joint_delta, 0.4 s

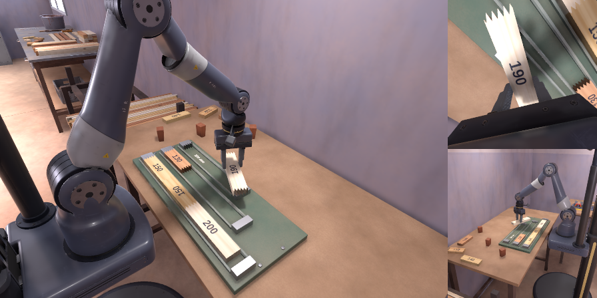R joints -1 34 95 -1 50 118, 482 4 93, 1 -1 -100, -89 45 -2, 44. Torso joints 526. Base. Camera 41 -514 590, 52 66 -54, 80 -60 2

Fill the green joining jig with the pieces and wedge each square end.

R362508487502509490490 B500500500
